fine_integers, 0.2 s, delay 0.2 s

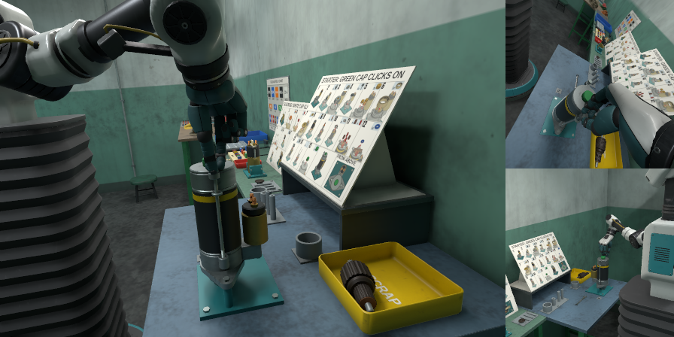R 490 -501 252, 0 0 -100, 27 96 0, 4, tips 15 35 124, 24 54 126, 6 53 125, -10 40 66, -22 39 59. Base. Camera 460 -973 361, 18 95 -25, 98 -20 -7
48954,-50072,25188,4317,31079,7,374,1475,3458,12449,2422,5361,12573,612,5301,12520,-999,4018,6587,-2167,3925,5934,0,0,0

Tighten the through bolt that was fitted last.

48901,-50324,24974,7012,30601,7,28,1573,4804,12030,2203,4901,12292,619,4676,12223,-996,4017,6160,-2009,3928,5514,0,-2,0
